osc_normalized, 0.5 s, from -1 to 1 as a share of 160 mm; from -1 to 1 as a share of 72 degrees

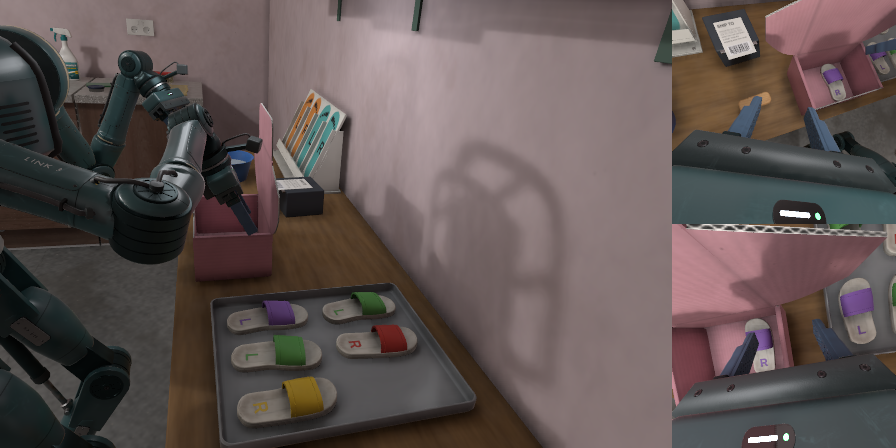R 475 -19 140, 46 3 -89, 5 -100 -1, 76. L 373 312 219, 59 -32 -74, -47 -88 1, 60. Base. Camera 401 -855 517, 27 87 -41, 96 -26 8

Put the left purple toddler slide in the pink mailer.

[0.069, -0.780, -0.149, -0.002, 0.056, -0.020, -0.47, 0.000, 0.000, 0.000, 0.000, 0.000, 0.000, -0.10, 0.000, 0.000, 0.000]
